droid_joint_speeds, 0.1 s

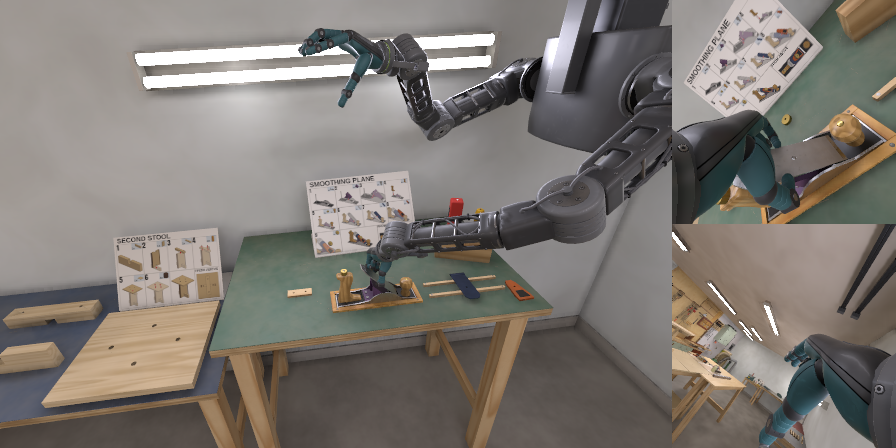R joints 67 -2 -43 78 1 -45 37, 720 127 651, 75 34 -57, 52 24 82, 96, tips 15 -12 123, 21 106 124, 4 106 125, -13 107 122. L joints 54 20 -80 56 94 -42 -74, 599 54 76, 22 4 -98, -1 100 4, 28, tips 17 -18 107, 16 -76 108, 6 -45 63, -10 -43 56. Torso joints 599. Base. Camera 776 790 680, -7 -88 -47, -99 11 -5

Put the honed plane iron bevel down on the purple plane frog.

[0.00, 0.00, 0.00, 0.00, 0.00, 0.00, 0.00, 0.00, 0.000, 0.000, 0.000, 0.000, 0.000, 0.000, 0.000, 0.000, 0.000, 0.000, 0.000, 0.000, -0.01, -0.04, 0.02, -0.09, 0.03, -0.01, -0.08, 0.87, 0.000, 0.000, 0.000, 0.000, 0.000, 0.000, 0.000, 0.000, 0.000, 0.000, 0.000, 0.000, 0.000, 0.000, 0.000, 0.00]
